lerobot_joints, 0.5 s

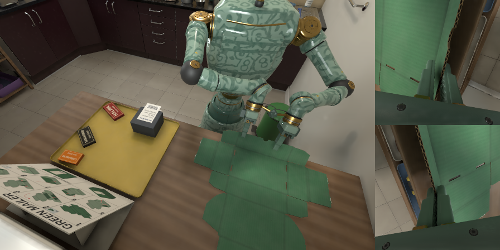R joints 92 8 -104 104 87 -112 63, 479 -5 60, 49 -14 -86, 83 -23 51, 3. L joints 57 40 -62 113 69 -88 -18, 526 132 49, 45 -24 -86, -84 23 -50, 10. Torso joints 280. Base. Camera 980 -232 702, -64 -4 -77, -8 100 2
{"right_j1.pos": 91.5, "right_j2.pos": 8.0, "right_j3.pos": -103.7, "right_j4.pos": 104.1, "right_j5.pos": 87.0, "right_j6.pos": -111.6, "right_j7.pos": 62.7, "right_grip.pos": 2, "left_j1.pos": 57.1, "left_j2.pos": 40.3, "left_j3.pos": -62.0, "left_j4.pos": 113.4, "left_j5.pos": 68.7, "left_j6.pos": -88.4, "left_j7.pos": -17.7, "left_grip.pos": 9, "t1.pos": 279.6, "forward.pos": 0.0, "left.pos": 0.0, "turn_left.pos": 0.0}

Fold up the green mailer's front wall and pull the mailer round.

{"right_j1.pos": 91.4, "right_j2.pos": 8.2, "right_j3.pos": -103.4, "right_j4.pos": 104.1, "right_j5.pos": 87.1, "right_j6.pos": -111.2, "right_j7.pos": 62.2, "right_grip.pos": 0, "left_j1.pos": 57.2, "left_j2.pos": 40.3, "left_j3.pos": -62.0, "left_j4.pos": 113.4, "left_j5.pos": 68.9, "left_j6.pos": -88.6, "left_j7.pos": -17.5, "left_grip.pos": 2, "t1.pos": 279.5, "forward.pos": 0.0, "left.pos": -0.1, "turn_left.pos": 0.0}
